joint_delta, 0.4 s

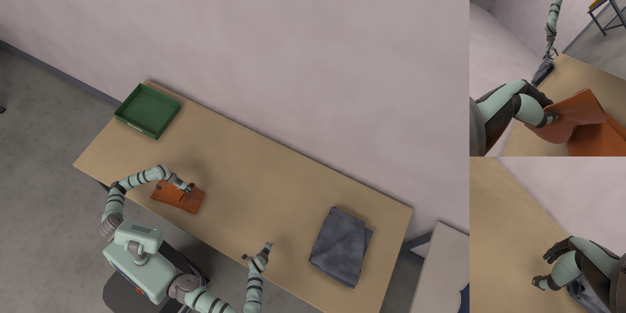R joints 65 109 -76 121 62 -34 68, 475 -415 938, 14 0 -99, 99 1 14, 36, tips 13 15 105, 17 63 105, 4 63 105. L joints 41 49 -17 114 112 -80 -5, 467 120 963, 9 -31 -95, -25 91 -33, 1, tips 12 -29 104, 18 -42 106, 6 -43 106. Torso joints 218. Base. Camera 94 -457 2741, 36 25 -90, 60 -80 2

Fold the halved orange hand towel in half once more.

R500501500501501500500501t500500500i500500500 L472503528505515492481499t504470485i497522488m498511494 B500500500
